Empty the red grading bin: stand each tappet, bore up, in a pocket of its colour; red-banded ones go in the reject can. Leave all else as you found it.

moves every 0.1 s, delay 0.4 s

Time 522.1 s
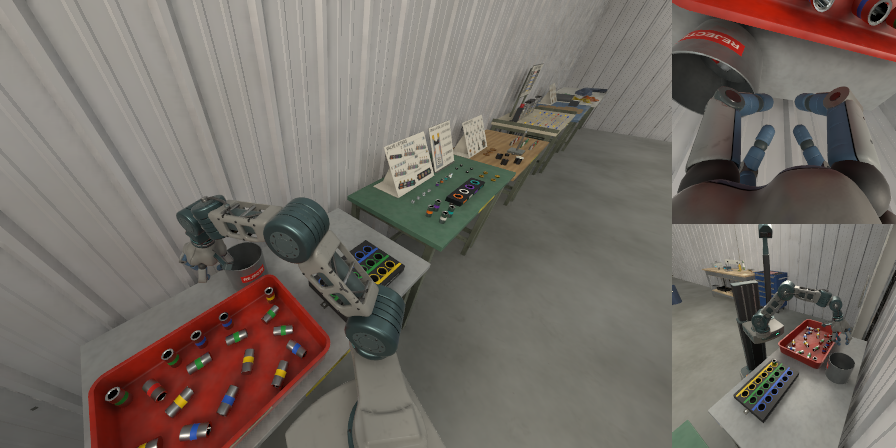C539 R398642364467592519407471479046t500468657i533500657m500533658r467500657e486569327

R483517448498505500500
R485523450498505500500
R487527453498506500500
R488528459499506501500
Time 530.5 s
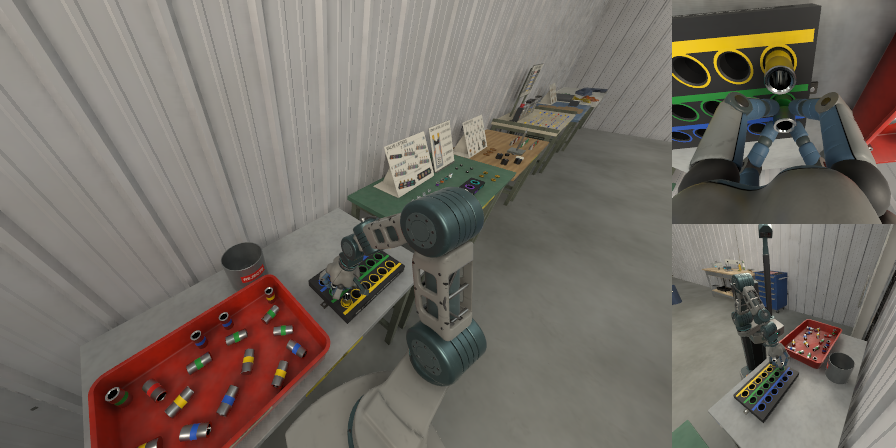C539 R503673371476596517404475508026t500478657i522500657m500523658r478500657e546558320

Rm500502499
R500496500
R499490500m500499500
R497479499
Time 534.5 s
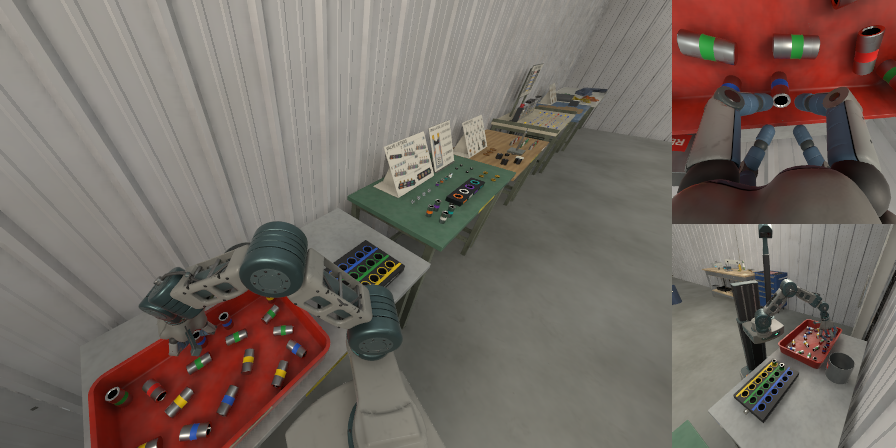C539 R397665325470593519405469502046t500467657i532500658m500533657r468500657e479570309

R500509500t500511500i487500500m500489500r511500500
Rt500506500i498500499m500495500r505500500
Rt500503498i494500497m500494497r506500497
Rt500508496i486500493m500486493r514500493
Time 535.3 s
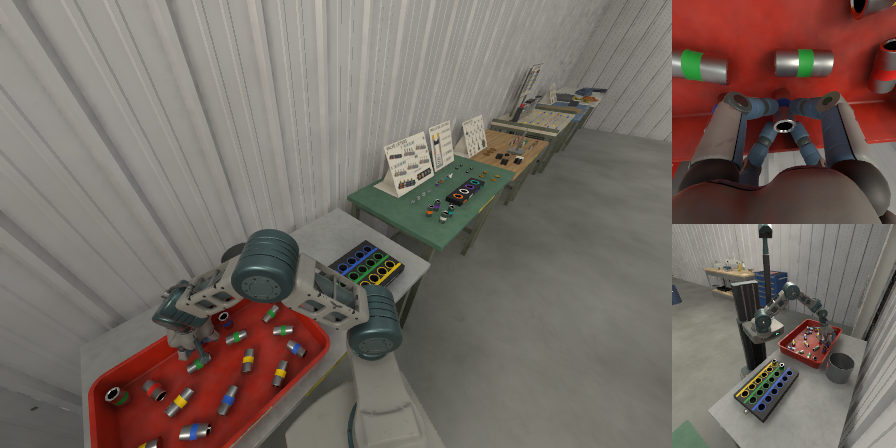C539 R397676326470594519405469502029t500477657i523500657m500524657r476500657e475574310

R500492500
R500485500
R500479500
R500473500i487500493m500486493r514500493
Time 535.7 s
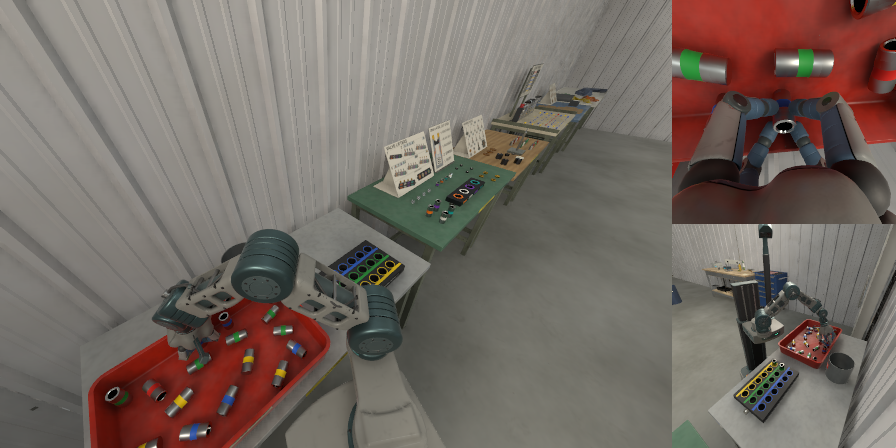C539 R397676326470594519405469502027t500477656i522500657m500523657r477500657e475574310

R500470500t500509496i485500492m500484492r516500492e512492500
R500472500t500510495i482500491m500483491r518500491
R501477500t500511495m500482491
R500484500r519500490
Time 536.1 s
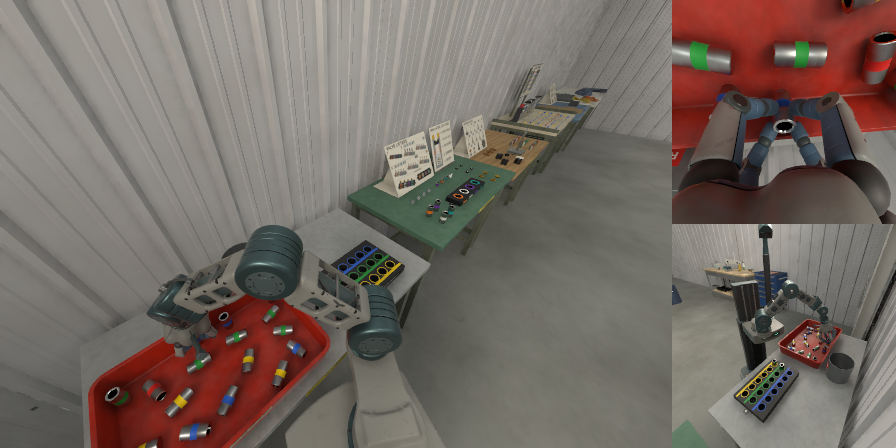C539 R397670326470593519405469501027t500477656i522500657m500523657r477500657e477572310

R499489500
hold
R500498500
hold
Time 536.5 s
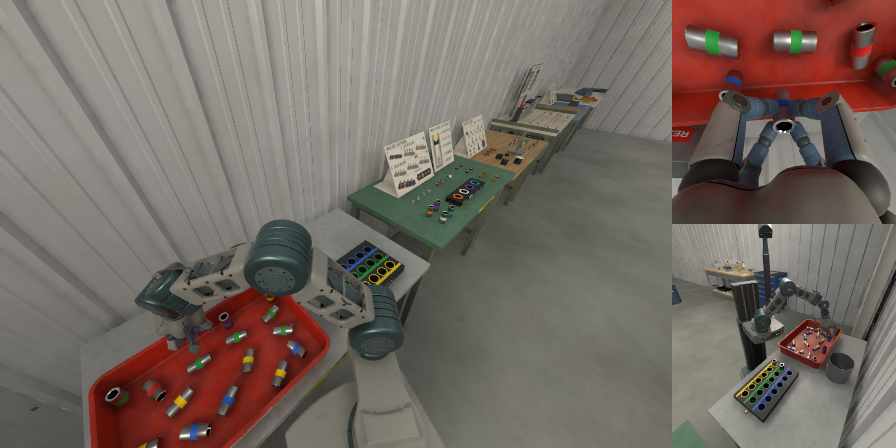C539 R397659326470593519405469501026t500477656i522500656m500523656r477500657e481569310

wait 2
R508496504
R517493509
R530489517499501500500
R540487523499501499500
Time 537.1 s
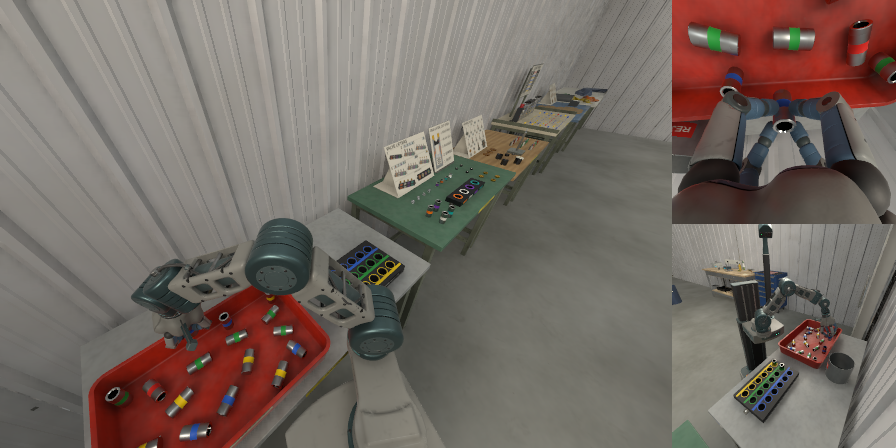C539 R397658326470593519405469502026t500477656i522500656m500523656r477500656e482568310

R547487528
R550489529499501498500
R551492529
R551495529
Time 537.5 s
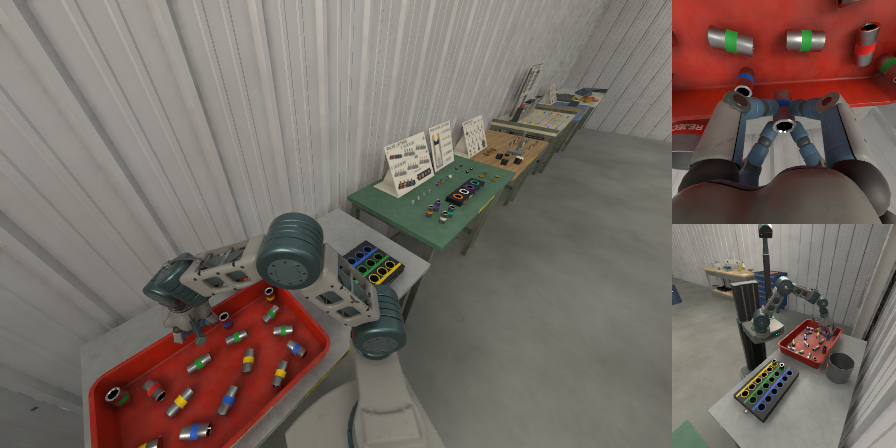C539 R403655329470593519405469502026t500477656i522500656m500523656r477500656e488565311

R551497529500501499500
R551499530499501498500
R550501529499501498500
R551503530
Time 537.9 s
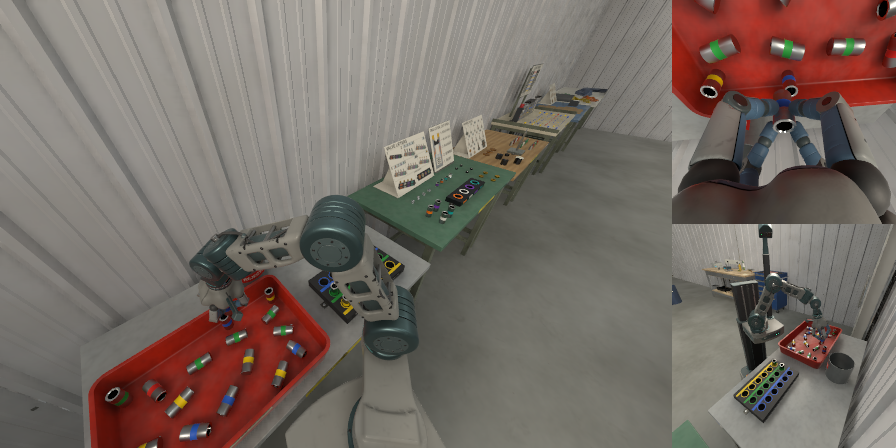C539 R423651341472594519404471503026t500477656i522500656m500523656r477500656e506560315

R551504529500501499500
R551506529499501498500
R550509529
R550511529499502498500
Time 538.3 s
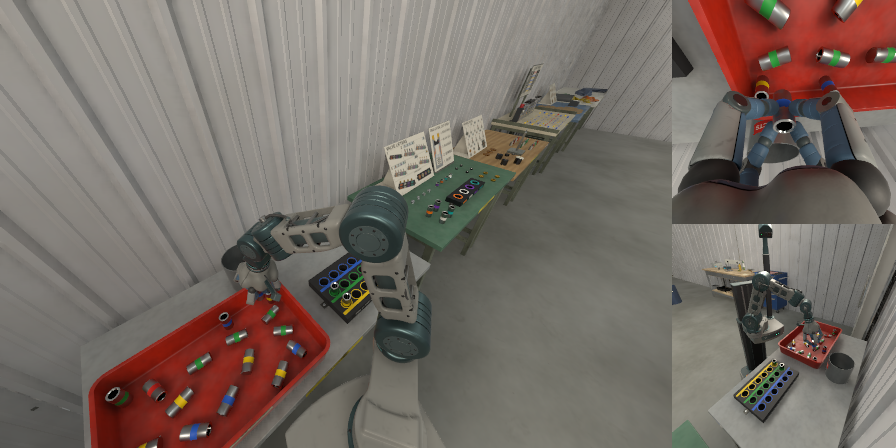C539 R444651354473595518404472504026t500477656i522500656m500523656r477500656e521556317

R549513528e520505505
R548515527500501499500
R544518525500501499500
R537519522
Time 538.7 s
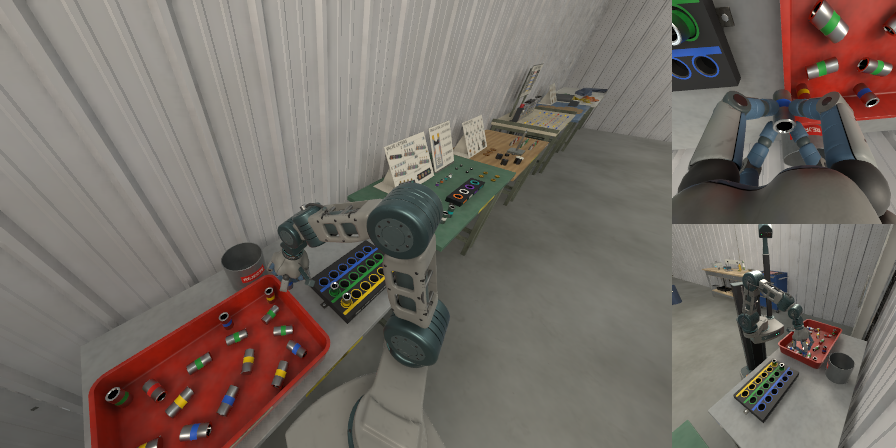C539 R465654366475595518404474506026t500477656i522500656m500523656r477500656e532556318

R524517514
R514512507
R505506502
R501501501
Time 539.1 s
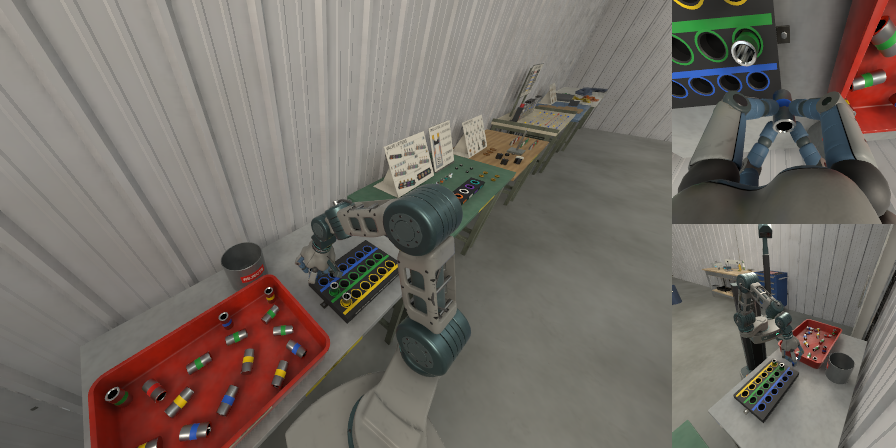C539 R485660378477596518403475508026t500477656i522500656m500523656r477500656e539557321

hold
hold
hold
R499504500
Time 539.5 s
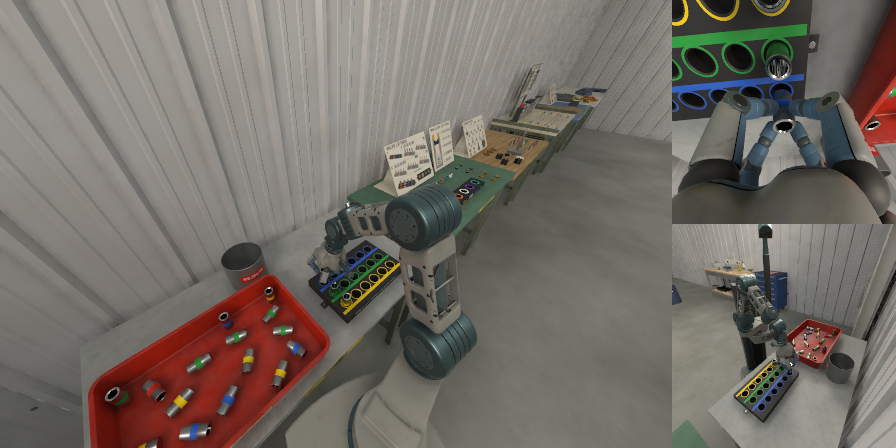C539 R492666382477596518403476508026t500477656i522500657m500523656r477500656e541559324

R499509500
R500511500
R500510501
R501510500
R500512500t500508497i486499494m500486494r514499493
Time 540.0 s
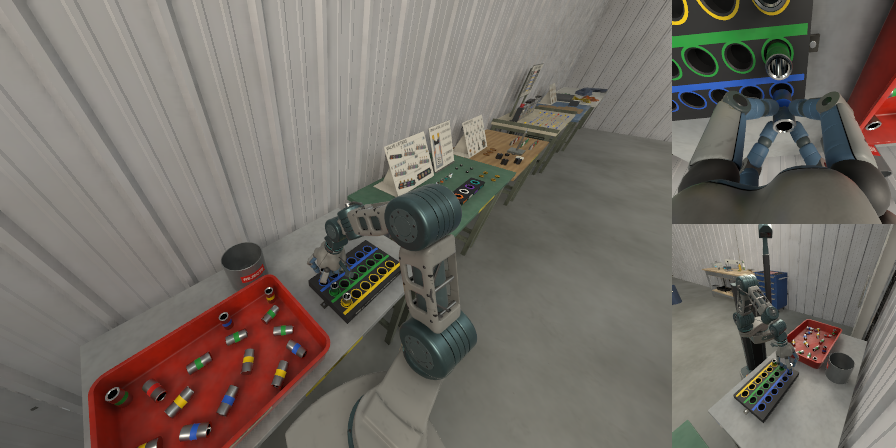C539 R492666382477596518403476508026t500477656i522500656m500523656r477500656e540559325

R500511500t500503499i495500498m500495498r505500498
R500510500t500499500i501500500m500501500r499500500
Rt500497500i503500500m500503500r497500500
Rt500497500m500503500r497500500
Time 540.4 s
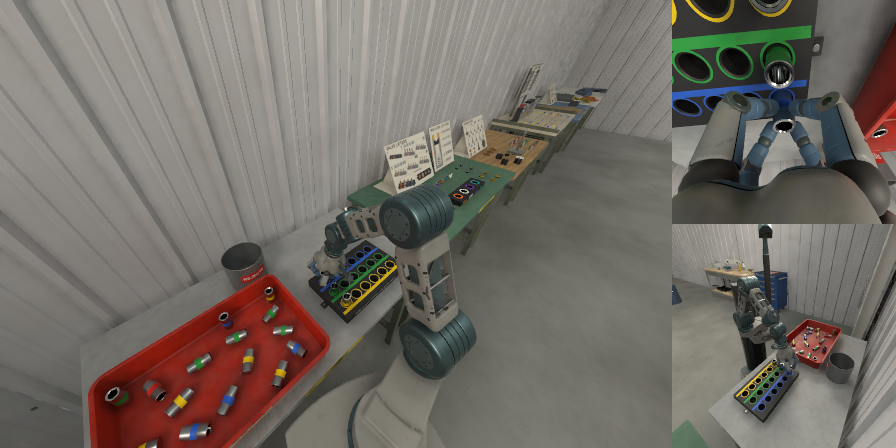C539 R492671382477596518403476508026t500477656i522500657m500523656r477500656e538560327

R501500499
R500500499500500501500i501500500
R500500500t500499500i503500500m500501500r499500500
Rt500498500m500501500r498500500
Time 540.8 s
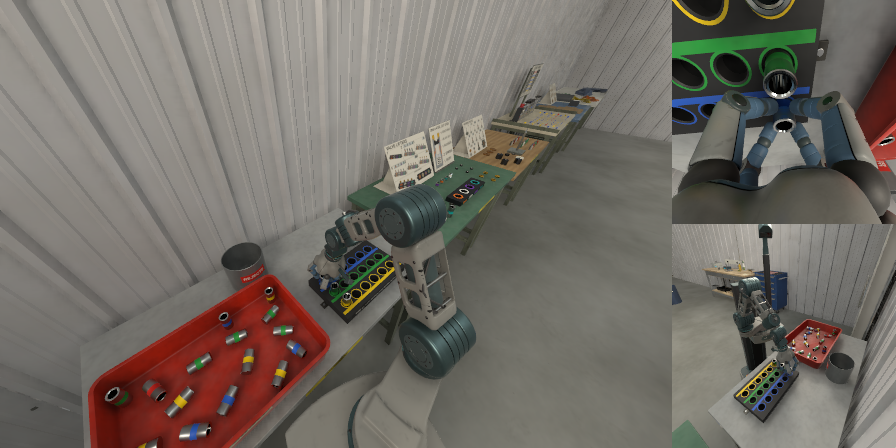C539 R492675382477596518403476508030t500476656i524500657m500525657r475500657e537562329

R500496500m500501500
R500489500i502500500m500502500
R499478500t500499501
R498466500m500501501
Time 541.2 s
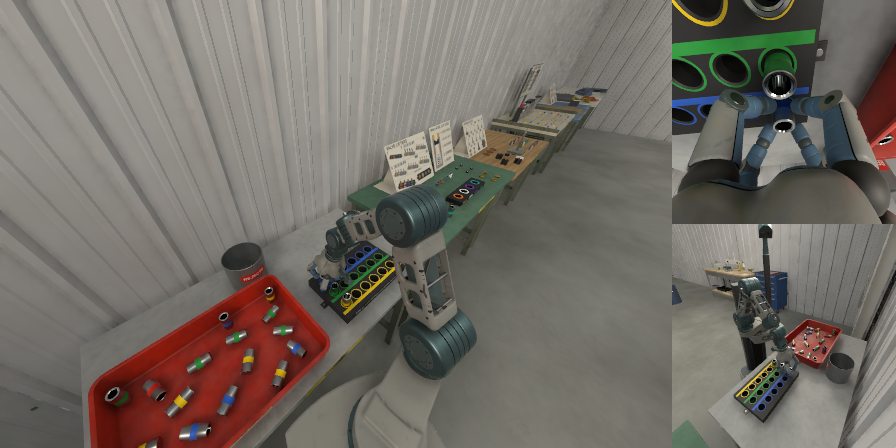C539 R492675382477596518404475508035t500473657i526500657m500527657r473500657e537562329

R493461496t500496501i504500501m500504501r496500501
R484465491
R471477486500499500500t500497500i503500500m500503500
R459491481
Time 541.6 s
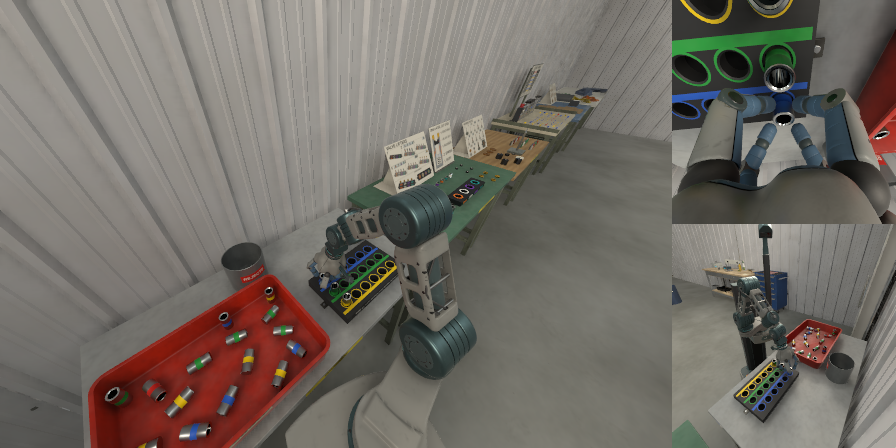C539 R492670382476596518404475508038t500471657i529500657m500529657r472500657e539560327

R452500476500499501500r499500500
R449503474501499501500
R449504474501499501500
R448504474501499501500
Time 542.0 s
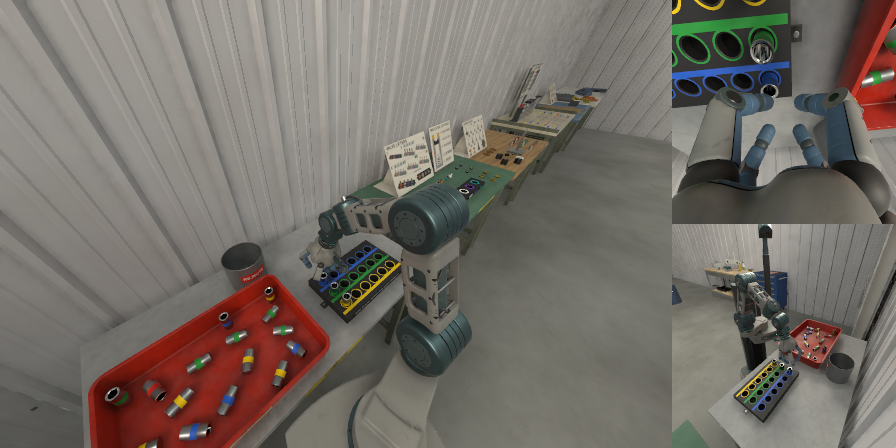C539 R485656379476595518404474508045t500468658i532500658m500532658r468500658e540556320

R448505474501498502500
R449504473e469508500
R449504474
R449504474501499502500
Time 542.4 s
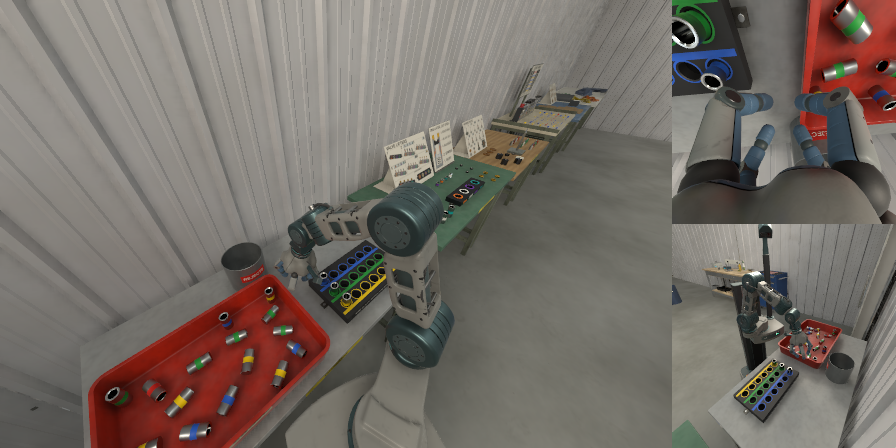C539 R465657368475595519404473506046t500467658i532500657m500532657r468500658e530556320

R448505474
R449505474501499501500
R452504475501499501500
R456505478501499502500
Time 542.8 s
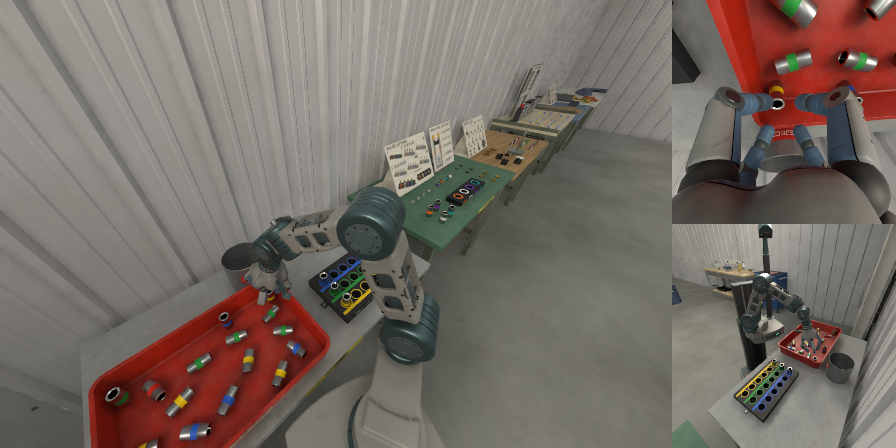C539 R444659357473595519404472505046t500467658i532500657m500532657r467500658e517559320

R466505483500499502500
R479505489500499501500
R489503494
hold
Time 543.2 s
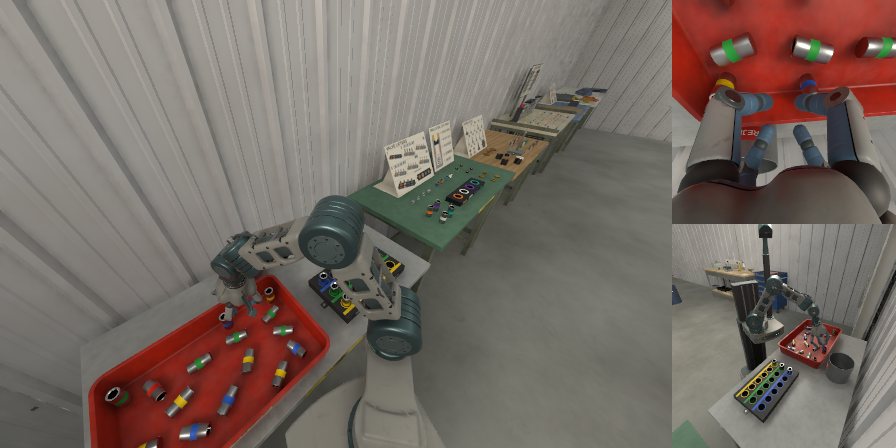C539 R423661346472594519404471503046t500467658i532500657m500532657r467500658e501563318

hold
hold
hold
hold
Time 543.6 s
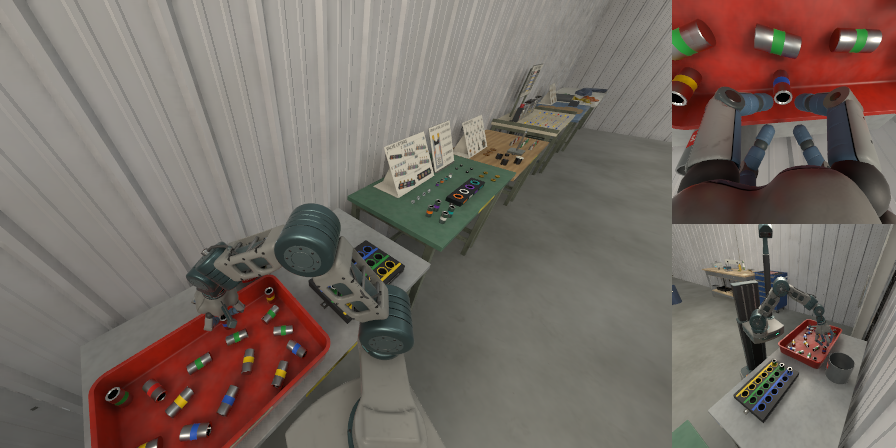C539 R412663341471594519405470502046t500467658i532500657m500532657r467500658e492565316

R500505500
R500511500
R501519500
R501524500
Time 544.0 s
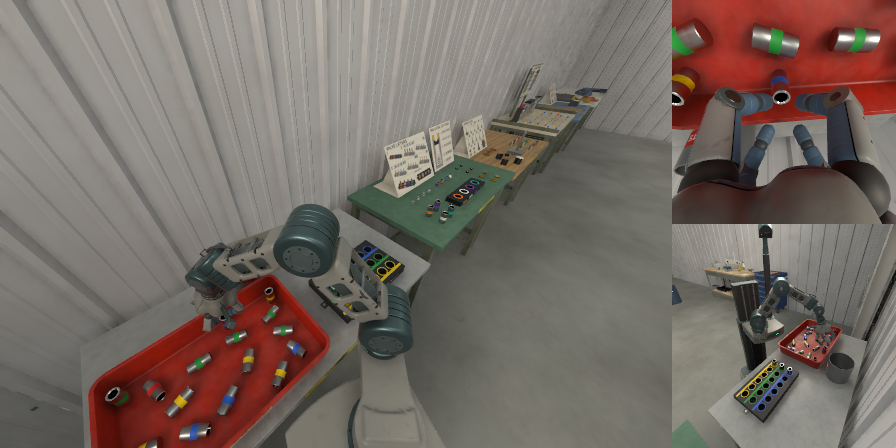C539 R412663341470593519405469502046t500467658i532500657m500532657r467500658e492565316

R501524500
R500521500t500506500i495500500m500494500r507500500
R500514500t500512500i489500500m500488500r513500500
R500508500t500513500i489500500m500488500r513500500
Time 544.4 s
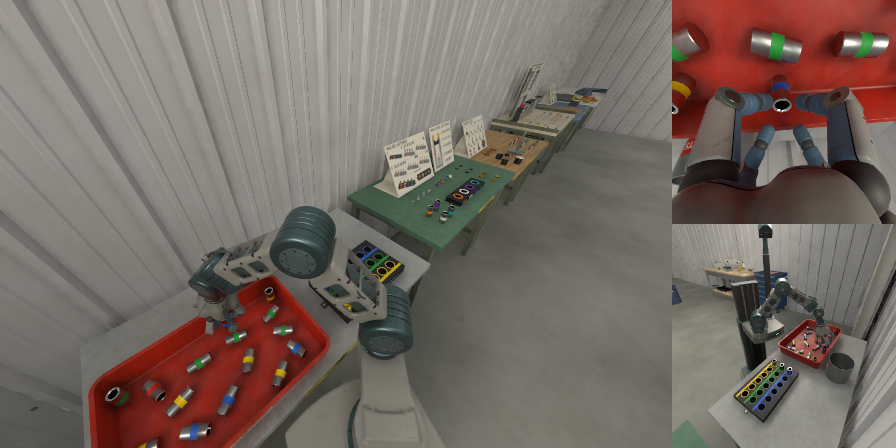C539 R412669341470594519405470502046t500467658i532500657m500532657r467500658e491567317

R501503500t500506500i490500500m500495500r506500500e503503500
Rt500499499i498500500m500500499r500500499
R500502500t500507496i493500496m500489495r511500495
Rt500512494i486500492m500481491r519500491
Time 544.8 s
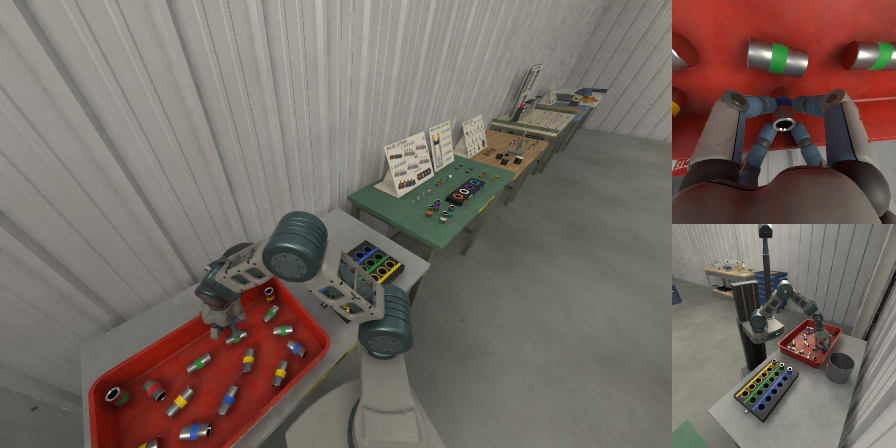C539 R412676341470593519405469502031t500475658i526500657m500525658r475500658e487570317

Rt500514494i482500490m500478489r522500489
R500499500t500514494i480500490m500477488r523500488
R499497500t500514494i481500490
R499492500t500512495i484500492m500480491r520500490
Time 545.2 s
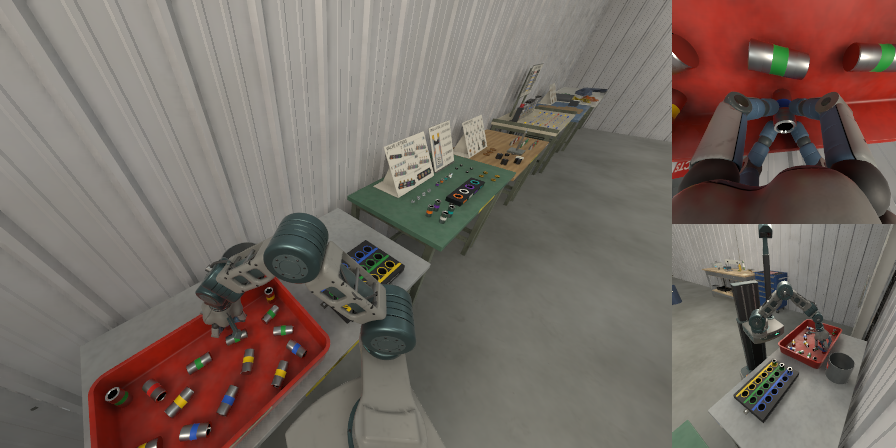C539 R412677341470593519405469502027t500478657i522500657m500524658r477500658e487571317

R500485500t500510496i487500494m500484493r516500492
R500478500t500511495i485500493m500482492r519500491
R500473500t500512495i484500492m500481491r520500490
R500470500t500514494i481500491m500479490r522500489
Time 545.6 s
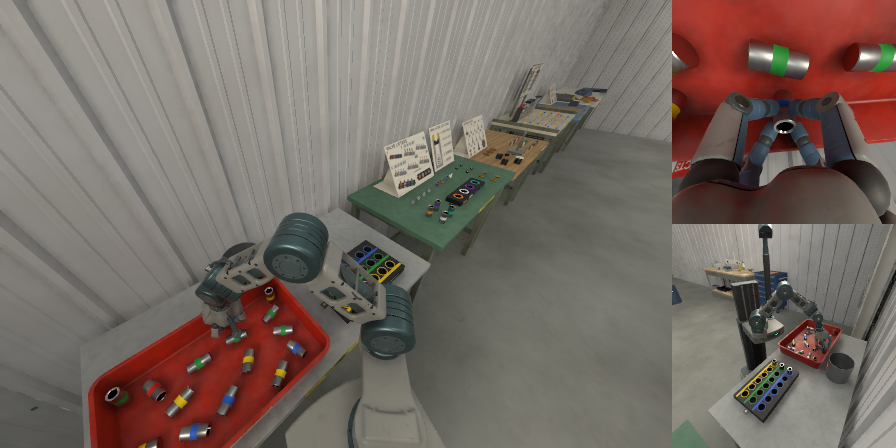C539 R412676341470594519405470502025t500479657i522500657m500523657r478500658e487571317

R500472500i480500490m500478489r523500488
R500476500
R500484500t500514493
R500490500
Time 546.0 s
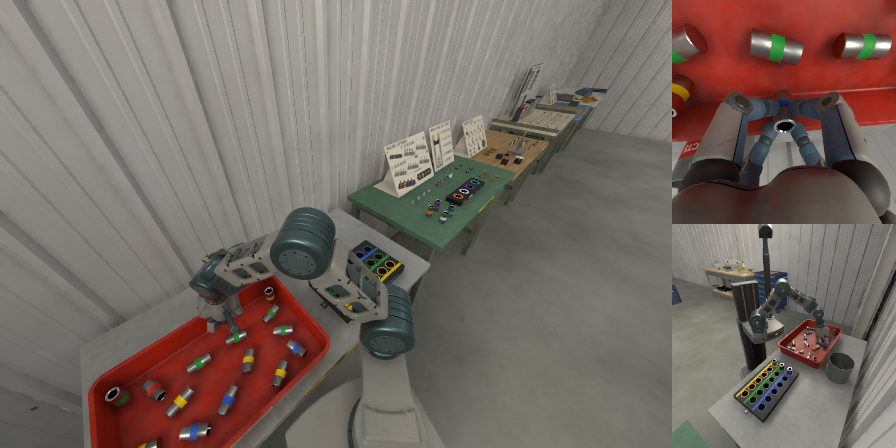C539 R412667341470593519405469502026t500479657i522500657m500523657r478500658e491567317

R500495501
hold
hold
hold
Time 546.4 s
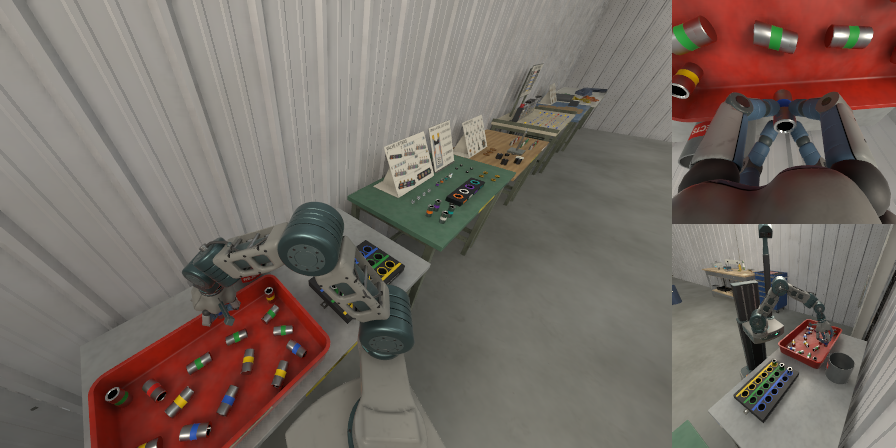C539 R412658341470593519405469502025t500479657i522500657m500523657r478500658e494564316

R505495502
R512491506
R523484512
R532479518
R540476522499501499500
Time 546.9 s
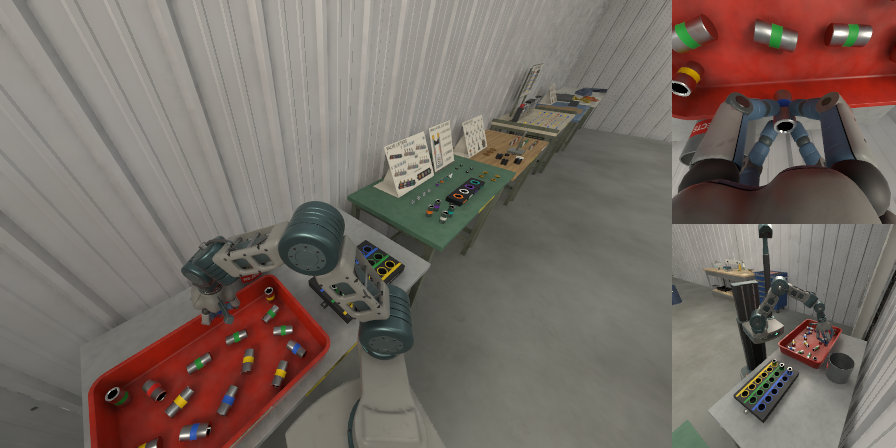C539 R412657341470593519405469502025t500479657i522500657m500523657r478500658e495564316

R545478525
R548481527
R549485527499501499500
R550489527
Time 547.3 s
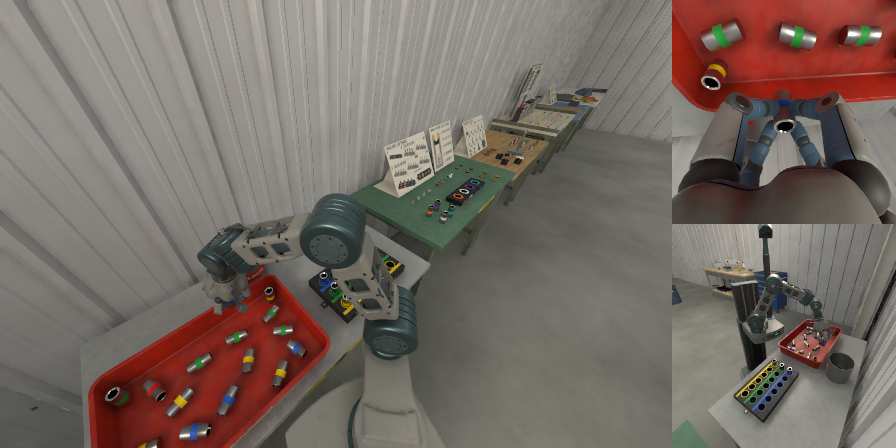C539 R423651347470593519405469502025t500479657i522500657m500523657r478500658e504561317

R550493528499501498500
R550496528
R550499528
R550503527499501499500
